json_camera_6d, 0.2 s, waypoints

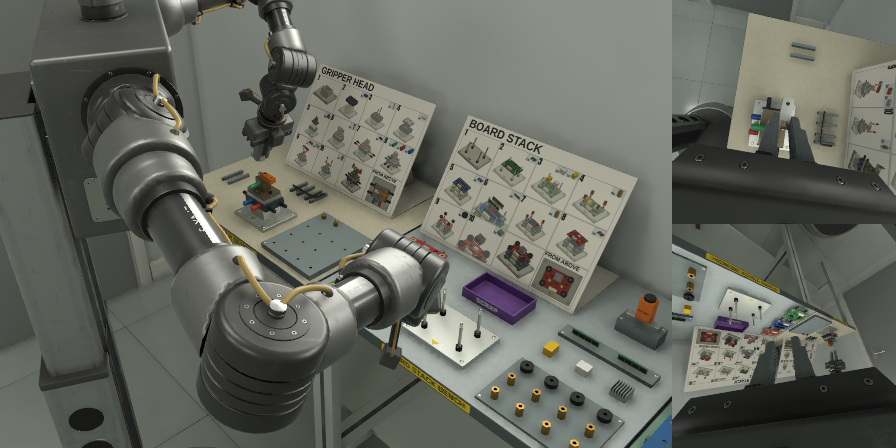R 87 123 1035, -1 21 98, -100 3 -1, 21. L -183 -171 1643, -26 56 79, 79 -35 51, 14. Base. Camera 1774, -1 -84 -54
{"right": {"position": [0.087, 0.123, 1.035], "rotation": [0.034, 0.977, -0.209, -0.999, 0.032, -0.013], "gripper": 0.021}, "left": {"position": [-0.183, -0.171, 1.643], "rotation": [-0.555, -0.756, 0.347, 0.788, -0.346, 0.509], "gripper": 0.014}, "base": [0.000, 0.000, 0.000]}

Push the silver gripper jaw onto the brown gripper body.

{"right": {"position": [0.086, 0.122, 1.035], "rotation": [0.035, 0.977, -0.209, -0.999, 0.033, -0.013], "gripper": 0.021}, "left": {"position": [-0.184, -0.154, 1.639], "rotation": [-0.594, -0.743, 0.309, 0.749, -0.370, 0.549], "gripper": 0.000}, "base": [0.000, 0.000, 0.000]}
